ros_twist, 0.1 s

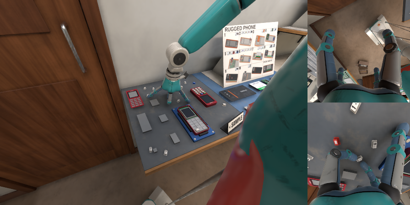R 366 -390 806, 3 3 -100, -62 79 0, 14, tips 0 -14 111, 93 0 111, 0 14 111, -95 0 109. L 452 199 1199, 0 0 -100, 0 -100 0, 126, tips 0 73 123, 73 0 123, 0 -73 123, -73 0 123. Base. Head -45 43. Camera 135 -59 1163, 52 -52 -68, -71 -71 0

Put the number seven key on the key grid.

right_twist: {linear: {x: 0.000, y: 0.000, z: 0.000}, angular: {x: 0.00, y: 0.00, z: 0.00}}
right_gripper: {position: 0.012}
right_thumb: {thumb_x: 0.000, thumb_y: 0.017, thumb_z: 0.000}
right_index: {index_x: 0.000, index_y: 0.000, index_z: 0.000}
right_middle: {middle_x: 0.000, middle_y: -0.019, middle_z: -0.002}
right_ring: {ring_x: 0.000, ring_y: 0.000, ring_z: 0.000}
left_twist: {linear: {x: 0.000, y: 0.000, z: 0.000}, angular: {x: 0.00, y: 0.00, z: 0.00}}
left_gripper: {position: 0.126}
left_thumb: {thumb_x: 0.000, thumb_y: 0.000, thumb_z: 0.000}
left_index: {index_x: 0.000, index_y: 0.000, index_z: 0.000}
left_middle: {middle_x: 0.000, middle_y: 0.000, middle_z: 0.000}
left_ring: {ring_x: 0.000, ring_y: 0.000, ring_z: 0.000}
cmd_vel: {linear: {x: 0.000, y: 0.000}, angular: {z: 0.00}}
head: {pan: 0.00, tilt: 0.00}
